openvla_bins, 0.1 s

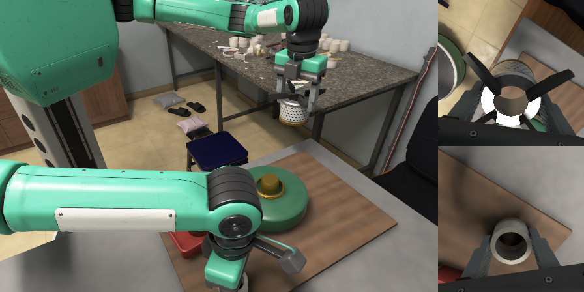R 25 238 487, 4 80 60, -35 57 -74, 50. L 195 -113 711, 6 80 60, 75 36 -55, 74. Base. Camera 518, -4 -80 -60

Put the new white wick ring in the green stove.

128 125 126 128 128 128 114 128 128 128 128 128 128 139 128 128 128
